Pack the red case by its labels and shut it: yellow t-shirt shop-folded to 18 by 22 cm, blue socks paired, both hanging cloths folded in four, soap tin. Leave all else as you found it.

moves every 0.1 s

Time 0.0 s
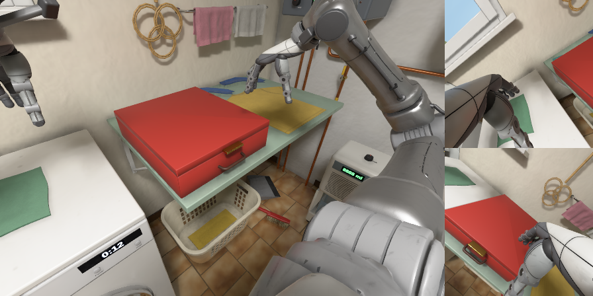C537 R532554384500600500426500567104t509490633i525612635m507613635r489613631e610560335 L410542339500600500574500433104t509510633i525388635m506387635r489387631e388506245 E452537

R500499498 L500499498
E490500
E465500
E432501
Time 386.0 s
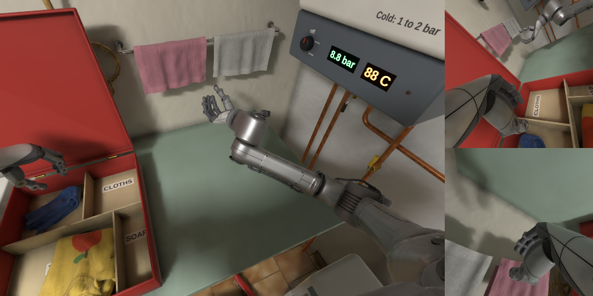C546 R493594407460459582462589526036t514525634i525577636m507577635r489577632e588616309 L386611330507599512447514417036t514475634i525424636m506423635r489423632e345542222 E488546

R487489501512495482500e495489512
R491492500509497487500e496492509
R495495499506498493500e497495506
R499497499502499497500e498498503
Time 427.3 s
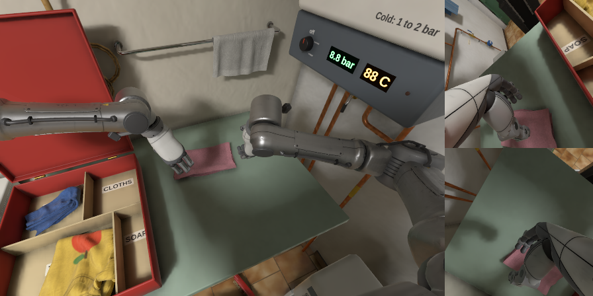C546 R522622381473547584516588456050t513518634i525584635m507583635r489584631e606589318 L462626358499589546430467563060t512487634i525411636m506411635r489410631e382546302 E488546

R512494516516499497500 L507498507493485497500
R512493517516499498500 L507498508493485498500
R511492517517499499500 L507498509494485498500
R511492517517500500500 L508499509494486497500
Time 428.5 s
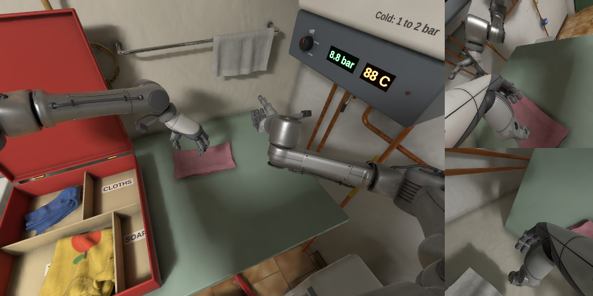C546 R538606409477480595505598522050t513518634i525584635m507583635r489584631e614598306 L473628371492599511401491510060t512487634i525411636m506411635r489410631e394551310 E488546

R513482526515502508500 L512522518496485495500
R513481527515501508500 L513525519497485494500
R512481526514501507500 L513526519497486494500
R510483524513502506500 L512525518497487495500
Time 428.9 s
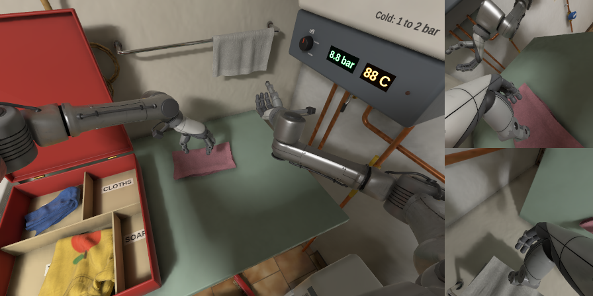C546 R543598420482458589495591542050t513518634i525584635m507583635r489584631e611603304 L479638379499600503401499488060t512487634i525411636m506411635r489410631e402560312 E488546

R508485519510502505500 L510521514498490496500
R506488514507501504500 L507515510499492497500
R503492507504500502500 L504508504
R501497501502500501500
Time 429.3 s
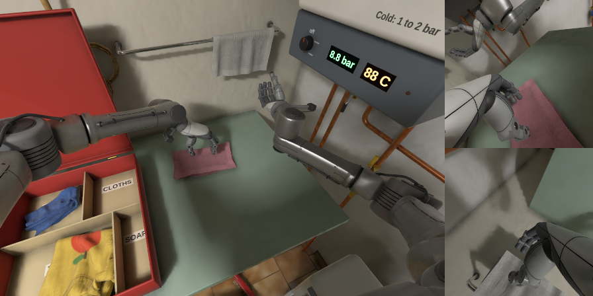C546 R547593427486448584492585552050t513518634i525584635m507583635r489584631e606607305 L482645384503600500403503476060t512487634i525411636m506411635r489410631e408567313 E488546

hold
L499498499
Le504498501
hold
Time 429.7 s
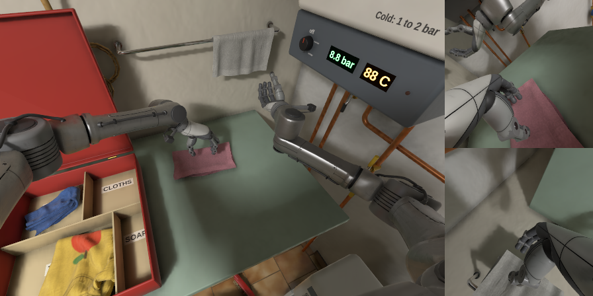C546 R547593427486447584491585552050t513518634i525584635m507583635r489584631e606608305 L483645385503600501403503477060t512487634i525411636m506411635r489410631e408566314 E488546

hold
R499498499
L499499498
hold
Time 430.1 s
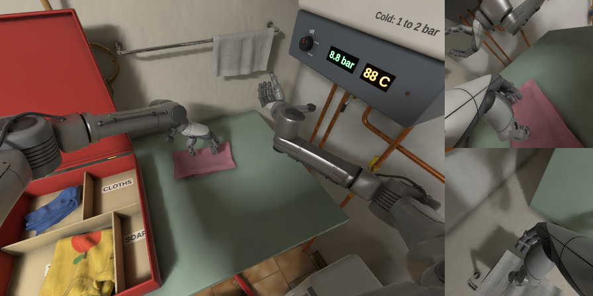C546 R547593427486447584491585552050t513518634i525584635m507583635r489584631e606607305 L482645385503600501403503477060t512487634i525411636m506411635r489410631e408566314 E488546

L498499497
hold
L499499498
hold
hold
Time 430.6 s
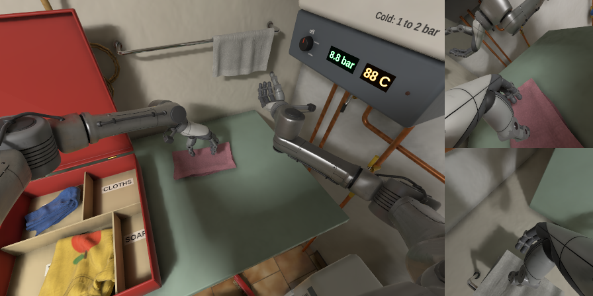C546 R547593427486447584491585552050t513518634i525584635m507583635r489584631e606607305 L482645384503600501403503477060t512487634i525411636m506411635r489410631e407566314 E488546

L499506498
L498513498
L498516498
L498514499
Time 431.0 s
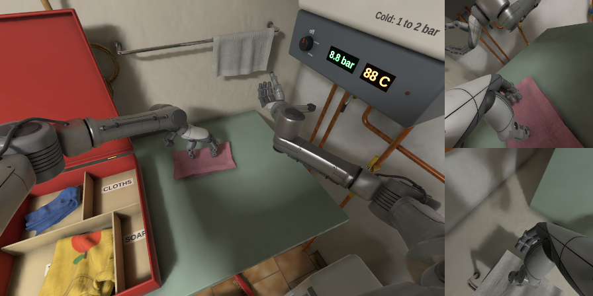C546 R547593427486447584491585552050t513518634i525584635m507583635r489584631e606607305 L482650384503600501403503477060t512487634i525411636m506411635r489410631e409569313 E488546

L499511498
L499506498
L500504498
L500504498
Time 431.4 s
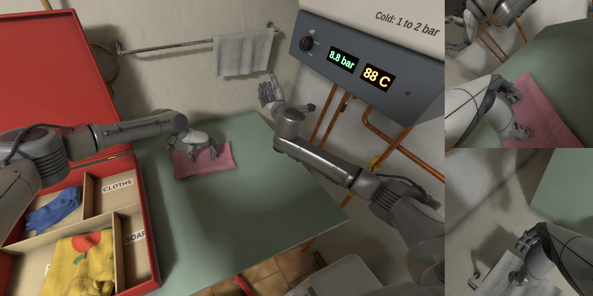C546 R547593427486447584491585552050t513518634i525584635m507583635r489584631e606607305 L482654384503600501403503477061t512487634i525411636m506411635r489410631e410572313 E488546

L499505498
L499505498
L499505498t500500499
Lt501497500i500503500m500503500r500503500
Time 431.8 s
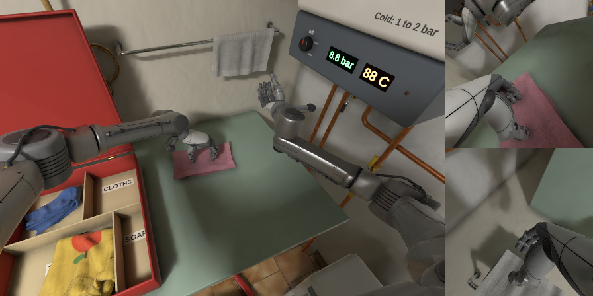C546 R547593427486447584491585552050t513518634i525584635m507583635r489584631e605608305 L482655385502600501403503477061t512488634i525411636m506411635r489410631e410573313 E488546

Lt501489499i499505499r500506500
Lt502479498i499510499m500505499
Lt502470495i499514498m500507499
Lt502474495i499514498m500508499r500504500
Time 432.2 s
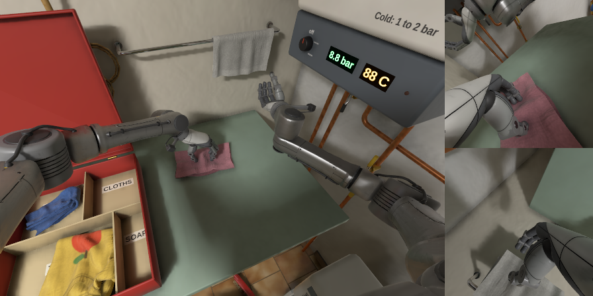C546 R547593427486447584491585552050t513518634i525584635m507583635r489584631e605608305 L482655385502600501403502477040t515473632i524419635m506415634r489416631e410573313 E488546

Lt500485497m500508500r500506500
Lt499497500i500506500m500507500r500508500
Lt498504502i500502500r500507500
Lt498505503i500501501m500502501
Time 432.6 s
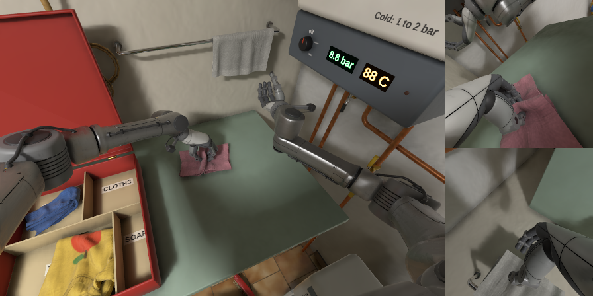C546 R546593427486447584491585552050t513518634i525584635m507583635r489584631e605607305 L482655385503600501403503477019t517460630i524427634m506423634r489423631e410573313 E488546

Lt497510503i501498501m500500501r499500500
Lt497514503i501495501m500499501r500497500
Lt497515502i501494501m500498501r500496500
Lt497514502i501494501
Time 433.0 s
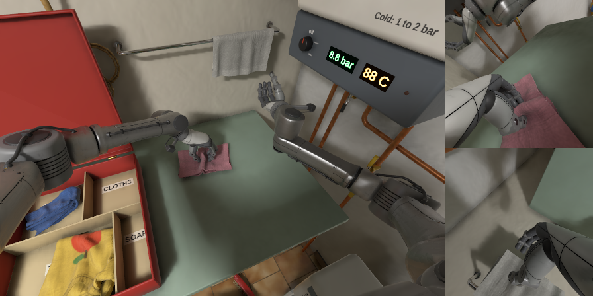C546 R546593427486447584491585552050t513518634i525584635m507583635r489584631e605608305 L482655385503600501403503477029t516469633i525425635m506423635r489422631e410573313 E488546

Lt498513502i500495501m500498501
Lt499504502i500498501m500499501r500503500
Lt500495500i500502500m500501500r500506500
Lt501488498i500507499m500503500
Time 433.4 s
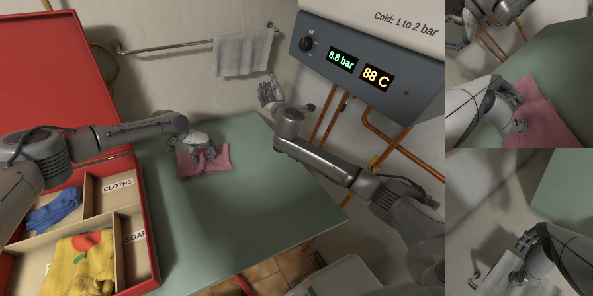C546 R547593427486447584491585552050t513518634i525584635m507583635r489584631e605608305 L482655385503600501403503477035t515473634i525422635m506422635r489424632e410573313 E488546

Lt501483496i499510498m500505499r500504500
Lt502478493i499512497m500507498
Lt501483494i499510497m500507498r500503500
Lt500487496i499509498m500506499
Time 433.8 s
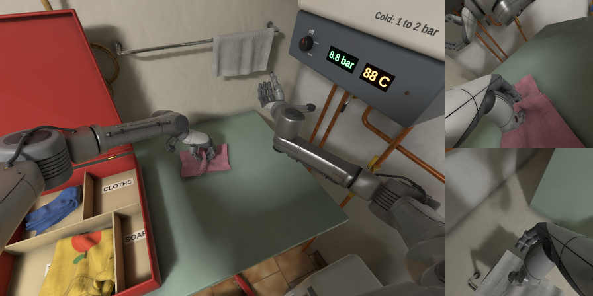C546 R547593427486447584491585552050t513518634i525584635m507583635r489584631e605607305 L482655385503600501403503477011t518456630i524430634m506428633r489428631e410573313 E488546

Lt500490497i499509498r500502500
Lt500490497i499510498m500505500r500502500
Lt500489496m500506499r500503500
Lt500488496i499511497r500503500
Lt500488495i499511497r500503500
Lt500487495m500506499
Lt500487495i499512497r500502500
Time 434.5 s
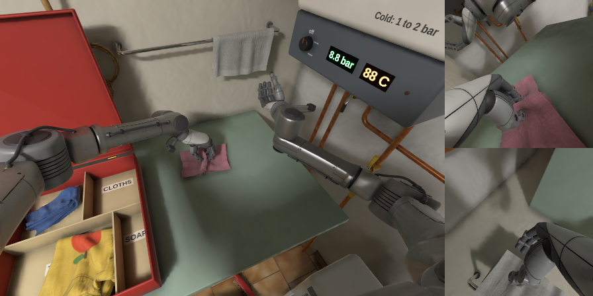C546 R547593427486447584491585552050t513518634i525584635m507583635r489584631e605607305 L482655385503600501403503477008t518455631i524432634m507431634r489433631e410573313 E488546

Lt500487495
Lt500486494m500506498r500502500
Lt501486494i499512496
Lt501486494m499506498
Lt501486494
Lt501486494i499512496
Lt501486494
Lt501486494
Lt501486494
Lt501486494
Lt501486494
Lt501486494m500506498
Lt501486494r500501500
L498500498t501486494
L498495498t501486494
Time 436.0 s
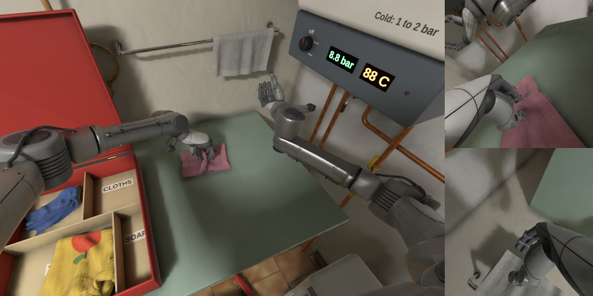C546 R546593427486447584491585552050t513518634i525584635m507583635r489584631e605607305 L482655385503600501403503477007t518455631i525433635m506432634r489435632e410573313 E488546

L498490498t501486494
L498486498t501486494i498512496e499490503
L499485498t501485494
L500485498t501485494
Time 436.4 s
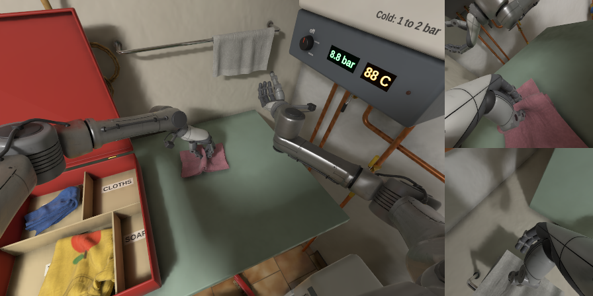C546 R547593427486447584491585552050t513518634i525584635m507583635r489584631e606607305 L482650384503600501403503477007t518455631i524433634m506433634r489435632e408568313 E488546

L499486498t501485494
L499486499t501485494i499512496m500506498r500501500
L499485499t501485494
L500485498t501485494
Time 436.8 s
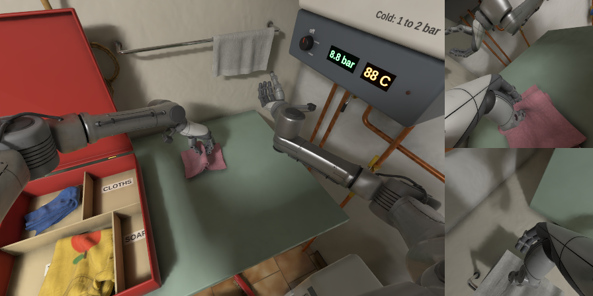C546 R547593427486447584491585552050t513518634i525584635m507583635r489584631e606607305 L482644384503600501403503477006t518455631i524433635m506433634r489435632e407565313 E488546

L500486498t501485494i499513496r500501499
L499486498t501485494
L499489498t501485494r500501499
Lt501484494m500507498r500502500
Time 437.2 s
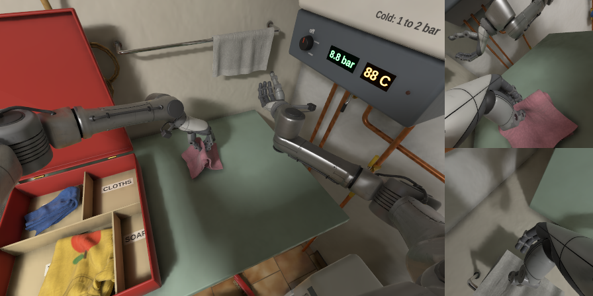C546 R547593427486447584491585552050t513518634i525584635m507583635r489584631e606607305 L482639384503600501403503477006t518455631i525433635m506433635r489436631e405562313 E488546

L500498499t501484494
Lt501484494i498513496
Lt501484493
L499499498t501483493i498514495m500507497r500502500
Lt501483493
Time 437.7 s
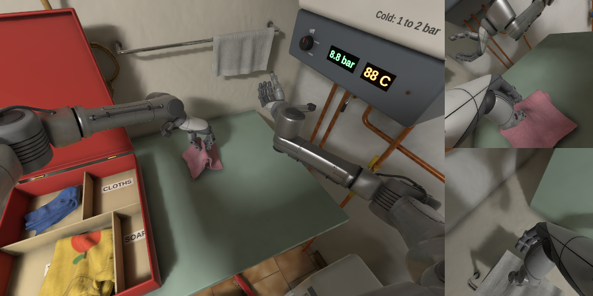C546 R547593427486447584491585552050t513518634i525584635m507583635r489584631e606607305 L482639384503600501403503477006t518455632i525433635m507433635r489437632e405562313 E488546

L499497498t501483493
L499488498t501483493
L499479498t501483493e499487501
L499474498t501483493
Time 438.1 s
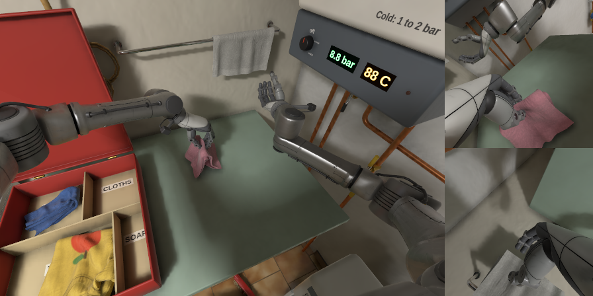C546 R547593427486447584491585552050t513518634i525584635m507583635r489584631e606607305 L482635384503600501403503477006t518455632i525433635m507433635r489437632e404559313 E488546

L499473498t501483493
L498474497t501483493
L497474496500499500500t501483493
L494475495t501483493
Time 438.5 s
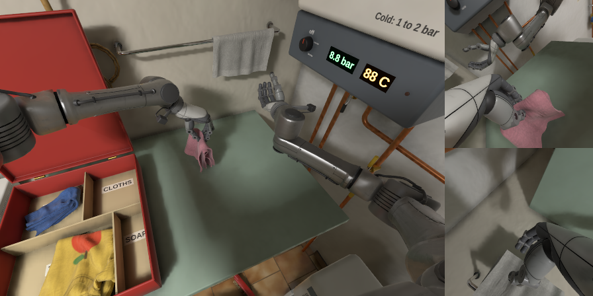C546 R547593427486447584491585552050t513518634i525584635m507583635r489584631e605608305 L481624383502600501403503476006t518455632i525433635m507433635r489437632e401553313 E488546

L492477492500499500500t501483493m499508497e490485496
L489477491500498500500t501483493e489484495
L487479490t501483493e488486493
L486480488499499500500t501483493i498514495
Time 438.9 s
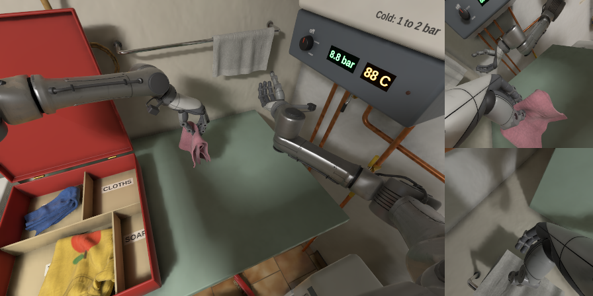C546 R547593427486447584491585552050t513518634i525584635m507583635r489584631e606607305 L477614381502600501404503474006t518455632i525433635m506433635r489437632e395544310 E488546

L484484487499498500500t501483493
L482485487t501483493
L481487486500498501500t501483492
L481489486499498501500t501483492
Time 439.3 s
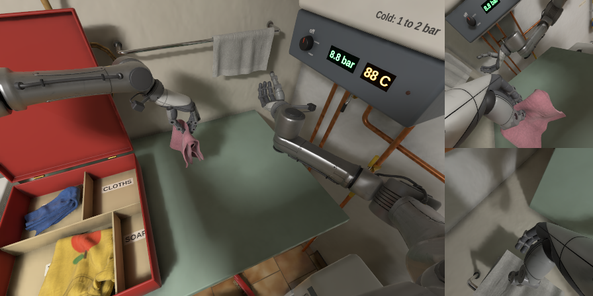C546 R547593427486447584491585552050t513518634i525584635m507583635r489584631e606607305 L470608375501600501404502471006t518455632i524433635m506434635r489437632e388539305 E488546

L480491486499498501500t501483492
L480494486t501482493
L482495487500499500500t501482493i499514495e488493490
L486497490500499500500t501482493e491495492
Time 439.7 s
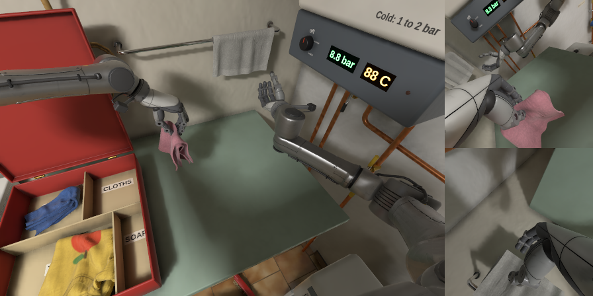C546 R547593427486447584491585552050t513518634i525584635m507583635r489584631e606607305 L462605370501600501405501469006t518455632i524434635m506434635r489438632e380536300 E488546

L489498492499499501500t501482492r500502499
L494499495t501482492i498515495
Lt501482492
Lt501482492
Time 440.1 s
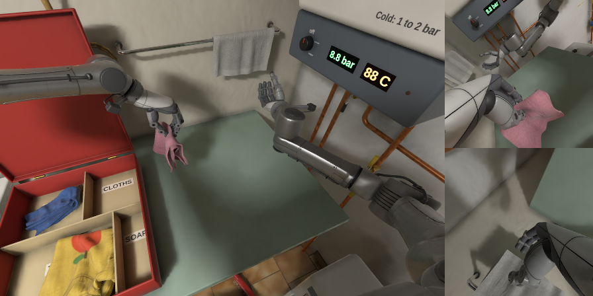C546 R547593427486447584491585552050t513518634i525584635m507583635r489584631e606607305 L459605369500600500405500468006t518456632i525434635m506434635r489438632e378535298 E488546

L500499498t501482492
Lt501482492
Lt501482492
Lt501482492
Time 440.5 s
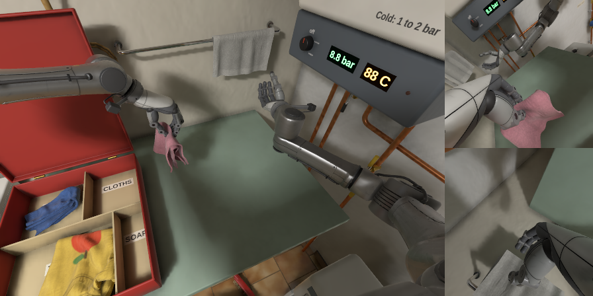C546 R547593427486447584491585552050t513518634i525584635m507583635r489584631e606607305 L459605368500600500405500469006t518456632i525434635m506434635r489438632e378535298 E488546

Lt501482492m500508497
Lt501482492
Lt501482492
Lt501481492
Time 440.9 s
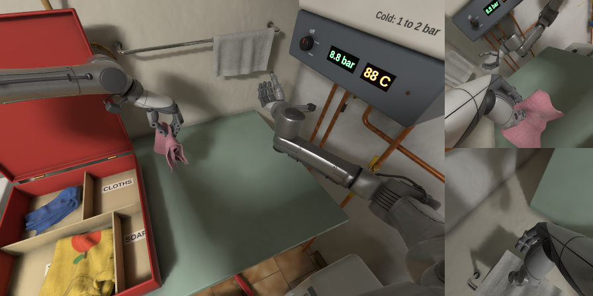C546 R547593427486447584491585552050t513518634i525584635m507583635r489584631e606607305 L459605368500600500405500469006t518456632i525434635m506434635r489438632e378535298 E488546

Lt501481492
Lt501481492
Lt501481492
Lt501481492
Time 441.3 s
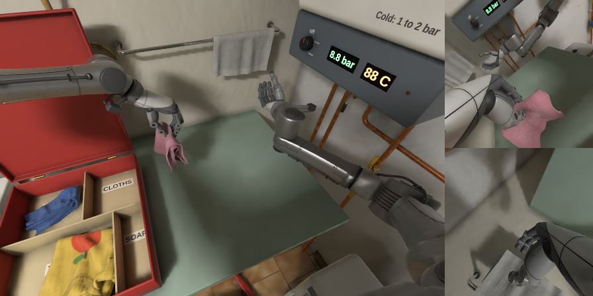C546 R547593427486447584491585552050t513518634i525584635m507583635r489584631e606607305 L459605368500600500405500469006t518456632i525434635m506434635r489438632e378535298 E488546

Lt501481492
Lt501481492
Lt501481492
Lt501481492
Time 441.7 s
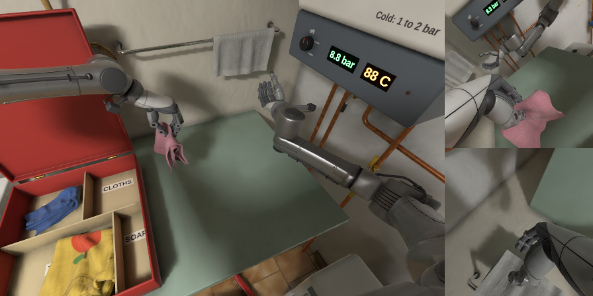C546 R547593427486447584491585552050t513518634i525584635m507583635r489584631e606607305 L459605368500600500405500469006t518456632i525434635m506434635r489438632e378535298 E488546

Lt501481492
Lt501481492
Lt501481492
Lt501481492
Lt501481492
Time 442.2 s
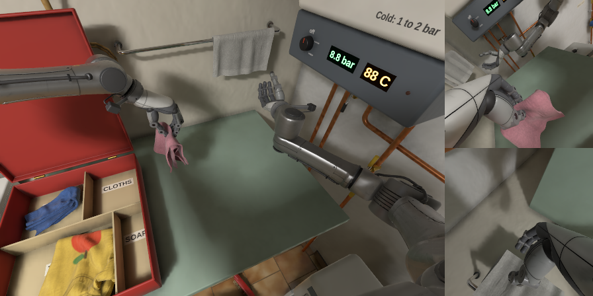C546 R547593427486447584491585552050t513518634i525584635m507583635r489584631e606607305 L459605368500600500405500469006t518456632i525434635m506434635r489438632e378535298 E488546

L490499494501499500500t501481492
L476498487t501481492
L465497481500498499500t501481492
L462496480t501481492
